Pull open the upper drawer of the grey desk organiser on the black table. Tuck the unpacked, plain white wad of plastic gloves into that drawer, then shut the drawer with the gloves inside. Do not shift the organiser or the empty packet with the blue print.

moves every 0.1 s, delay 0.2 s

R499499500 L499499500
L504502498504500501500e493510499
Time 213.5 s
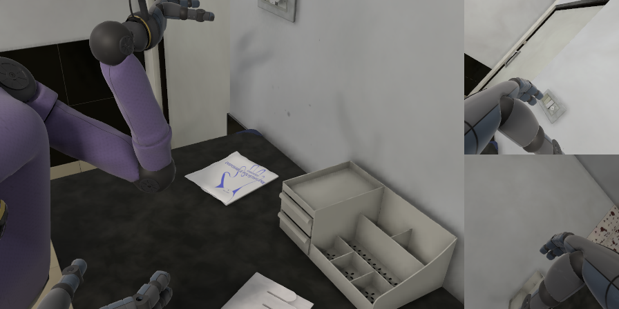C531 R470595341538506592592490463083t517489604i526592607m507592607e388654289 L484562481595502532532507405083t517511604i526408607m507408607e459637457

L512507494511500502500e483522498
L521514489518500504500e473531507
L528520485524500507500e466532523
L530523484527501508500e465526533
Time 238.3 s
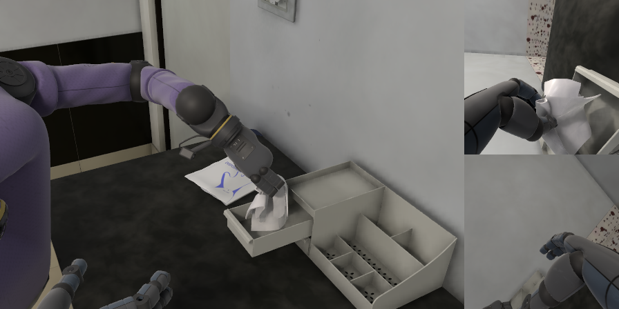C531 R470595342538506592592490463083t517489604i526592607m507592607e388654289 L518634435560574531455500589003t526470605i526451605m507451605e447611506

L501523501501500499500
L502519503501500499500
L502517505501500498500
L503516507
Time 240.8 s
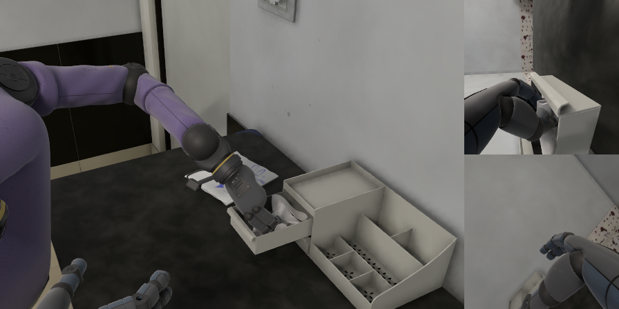C531 R470595342538506592592491463083t517489604i526592607m507592607e388654289 L518652435568571519474500596003t526470605i526451605m507451605e442613510

Lt500506500i500490502m500490502
Lt500509500
hold
Lt500507501i500495500m500495500
Li500495500m500495500
hold
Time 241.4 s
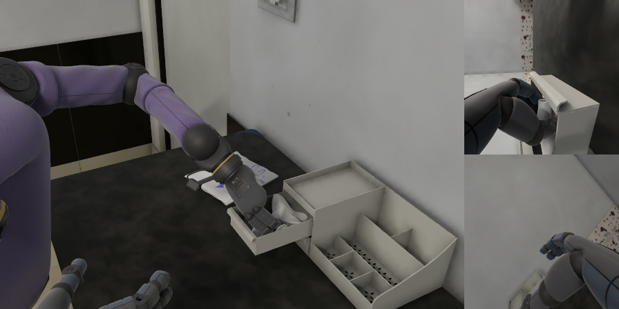C531 R470595342538506592592490463083t517489604i526592607m507592607e388654289 L518652435568571519474500596020t526477605i526442607m507442607e442613510

hold
Li500501500m500501500
Li500504499m500504499
L499499499500500499500i500507499m500507499
Li500503500m500503500
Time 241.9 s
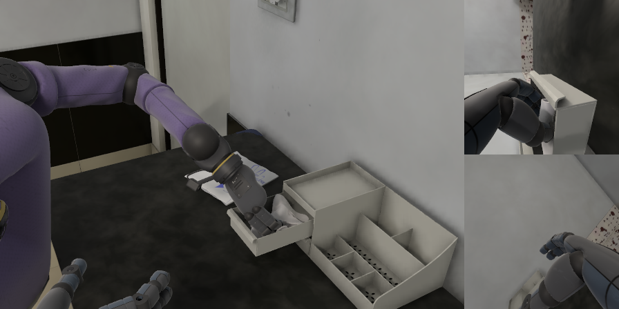C531 R470595342538506592592490463083t517489604i526592607m507592607e388654289 L518652435568571519474500596026t526480606i526438607m507438607e442613510

hold
L498497500i500498501m500498501
L496492500500499500500
L494486500500497500500i500499500m500499500
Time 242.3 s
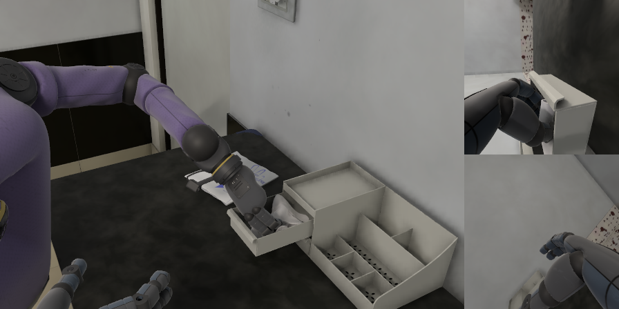C531 R470595342538506592592491463083t517489604i526592607m507592607e388654289 L518652435569570519474500596022t526480606i526442606m507442606e442613510

L492480501500496500500
L487476500500495500500
L478479495500493500500
L469485490500492500500
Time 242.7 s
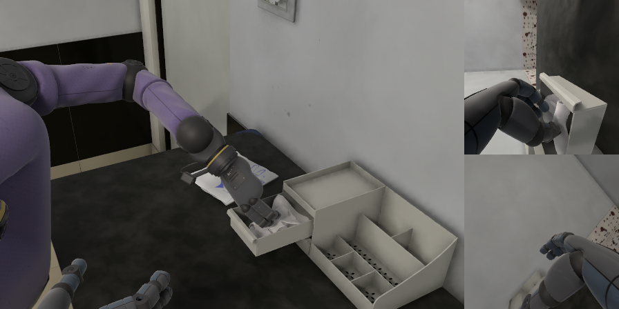C531 R470595342538506592592490463083t517489604i526592607m507592607e388654289 L514644435567570522468500595023t526480606i526441607m507441607e441611511

L463492487500493501500
L462498486500494500500
L468509489500495500500
L477519493500496500500
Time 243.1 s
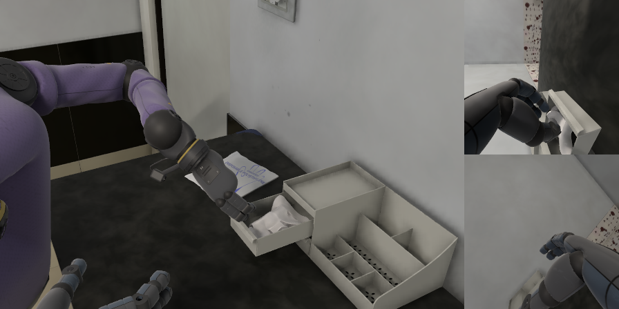C531 R470595341538506592592490463083t517489604i526592607m507592607e388654289 L500641431565570529458500591023t526480606i526441607m507441607e442613510

L487526498
L495528502501499500500
L499524503e497505500
L500518502
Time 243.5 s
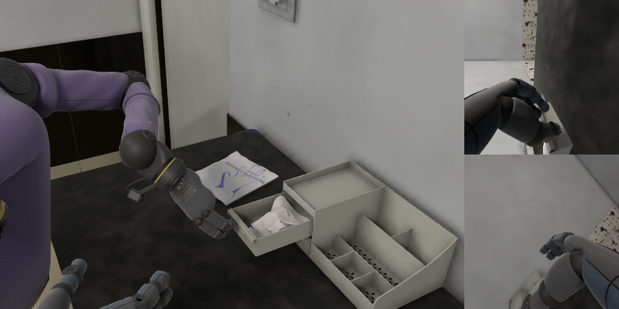C531 R470595341538506592592491463083t517489604i526592607m507592607e388654289 L493650429563571532455500589023t526480606i526441607m507441607e441618509

L500508501
L499502500
hold
hold
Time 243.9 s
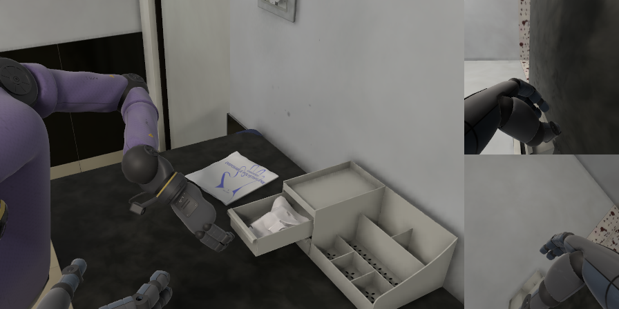C531 R470595341538506592592491463083t517489604i526592607m507592607e388654289 L494656430563570532454500589023t526480606i526441607m507441607e440619509

L504499502
L509499505
L512498507
L514498508
L517498510
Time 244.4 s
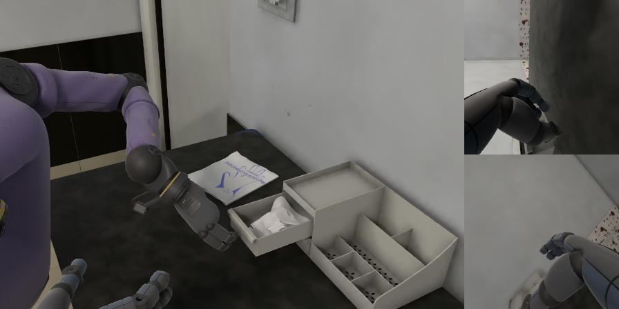C531 R470595341538506592592491463083t517489604i526592607m507592607e388654289 L497657431563571532454500589023t526480606i526441607m507441607e440618510

L520498511
L522498512
L522498512
L521498512
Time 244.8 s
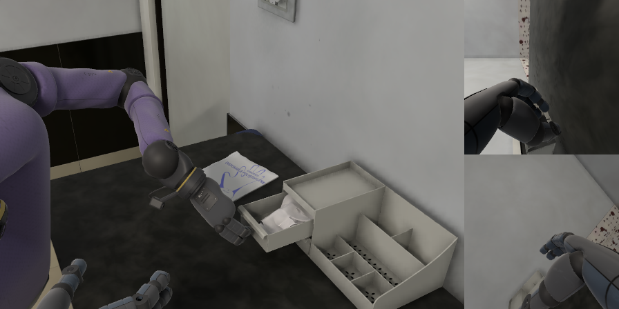C531 R470595341538506592592490463083t517489604i526592607m507592607e388654289 L505657436563571532454500589023t526480606i526441606m507441606e439616511

L521498512
L521499512
L520499511
L518498509
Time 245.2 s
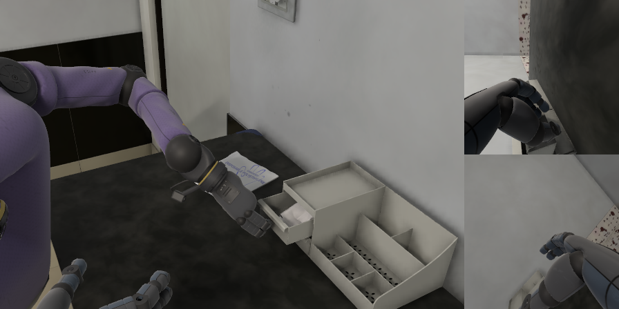C531 R470595341538506592592490463083t517489604i526592607m507592607e388654289 L515656441563571532455500589023t526480606i526441606m507441606e440614511

L514498507
L509499505
L506499504
L503498502
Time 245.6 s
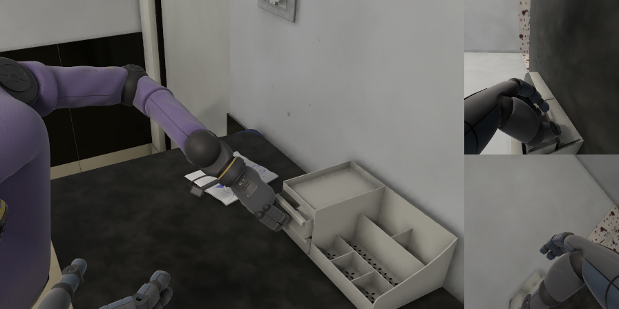C531 R470595342538506592592491463083t517489604i526592607m507592607e388654289 L523656445563571532455500589023t526480606i526441606m507441606e441614510

L501498501
hold
hold
hold
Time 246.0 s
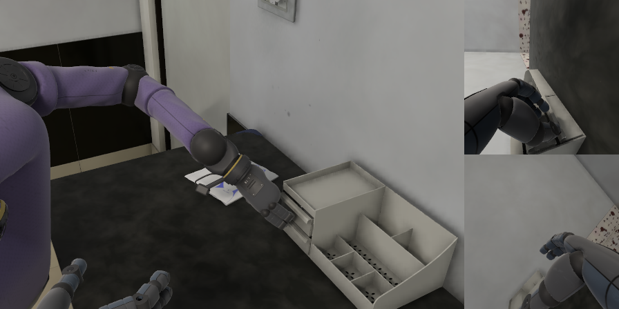C531 R470595342538506592592490463083t517489604i526592607m507592607e388654289 L524656446563571532455500589023t526480606i526441606m507441606e442614510

L500499500
L501499500
hold
L499498500
Li500499500m500499500
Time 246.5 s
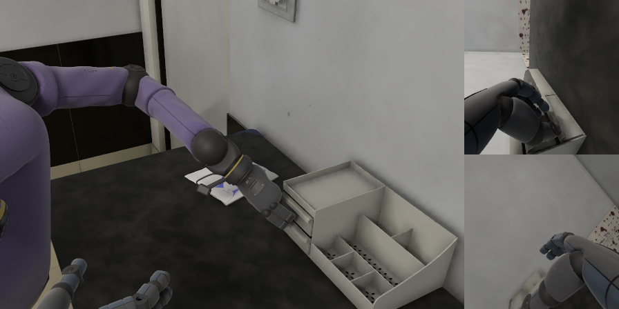C531 R470595342538506592592490463083t517489604i526592607m507592607e388654289 L525656446563571532455500589023t526480606i526441606m507441606e442614509

hold
L498498500t491504499i500494500m500494500
L494497497t491516499i500482500m500483500
L488496494t493527499i500472500m500471500
L481491490t498526499i500474500m500474500
L475484487
L474474487t500507498
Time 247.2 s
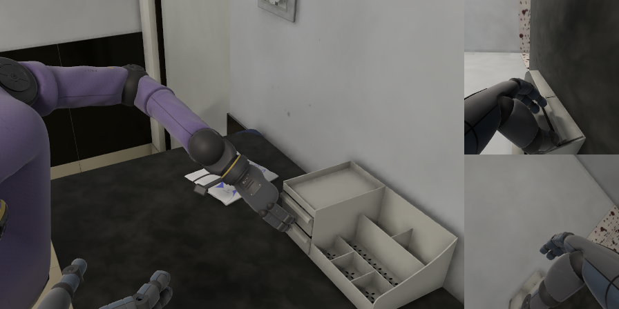C531 R470595342538506592592491463083t517489604i526592607m507592607e388654289 L522656445563571532455500589054t517494606i526424607m507424607e441614510

L474466487
L474462486499500500500
L475463487
L479469490
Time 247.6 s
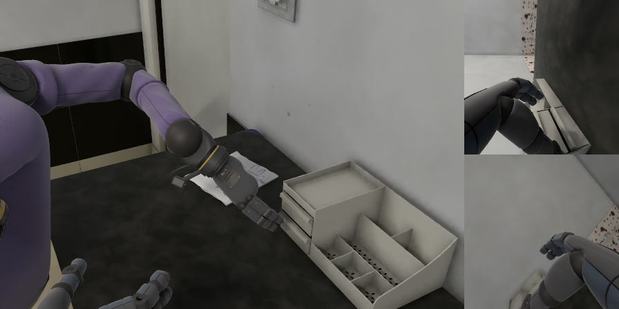C531 R470595342538506592592490463083t517489604i526592607m507592607e388654289 L510644438563570532455500589083t517511604i526408607m507408607e440610512

L484477492
L491487495
hold
hold
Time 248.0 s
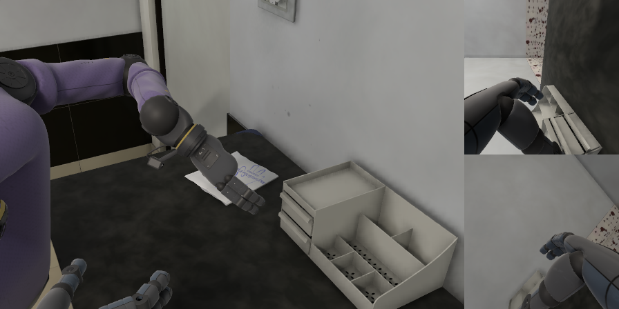C531 R470595341538506592592490463083t517489604i526592607m507592607e388654289 L502633434563571532455500589083t517511604i526408607m507408607e442608511

hold
hold
hold
hold
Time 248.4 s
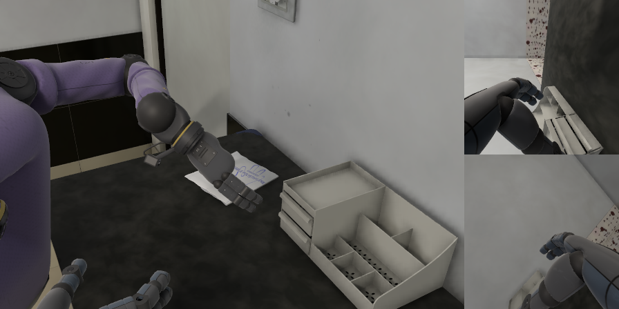C531 R470595342538506592592491463083t517489604i526592607m507592607e388654289 L502632434563571532455500589083t517511604i526408607m507408607e442609511

hold
hold
hold
hold
